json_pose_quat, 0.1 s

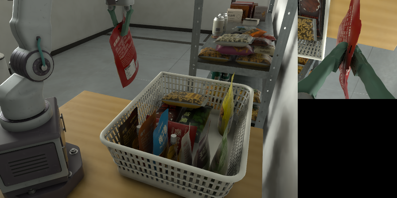R 322 203 364, 0 -1 -100, -68 73 -1, 0. Camera 113 -592 560, 31 81 -49, 93 -36 -1
{"arm": {"position": [0.322, 0.203, 0.364], "rotation": [0.001, 0.365, -0.931, 0.005], "gripper": 0.000}}

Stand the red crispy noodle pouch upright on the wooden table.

{"arm": {"position": [0.309, 0.223, 0.317], "rotation": [0.002, 0.365, -0.931, 0.002]}}
